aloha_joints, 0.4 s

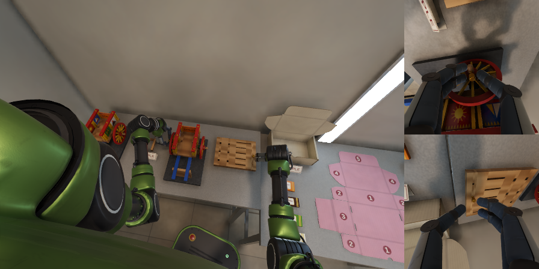R joints -16 10 82 -24 -70 -85, 592 -77 924, 24 37 -90, -42 87 25, 20, tips 0 -19 146, 12 18 146, -12 18 147. L joints 38 3 90 38 -66 141, 483 413 929, 6 -23 -97, 100 2 6, 17, tips 0 18 146, 12 -16 146, -12 -16 147. Torso joints 794. Base. Head 25 57. Camera 97 31 1786, 49 23 -84, 42 -91 0
[0.655, 0.047, 1.575, 0.655, -1.150, 2.454, 0.14, 0.000, 0.018, 0.146, 0.012, -0.016, 0.146, -0.012, -0.016, 0.147, -0.277, 0.173, 1.422, -0.425, -1.226, -1.484, 0.16, 0.000, -0.019, 0.146, 0.012, 0.018, 0.146, -0.012, 0.018, 0.147, 0.794, 0.000, 0.000, 0.000, 0.434, 1.000]

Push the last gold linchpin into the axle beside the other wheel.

[0.655, 0.047, 1.576, 0.655, -1.150, 2.454, 0.14, 0.000, 0.018, 0.146, 0.012, -0.017, 0.146, -0.012, -0.016, 0.147, -0.303, 0.244, 1.309, -0.363, -0.936, -2.098, 0.16, 0.000, -0.020, 0.145, 0.012, 0.018, 0.147, -0.012, 0.018, 0.147, 0.794, 0.000, 0.000, 0.000, 0.433, 1.000]
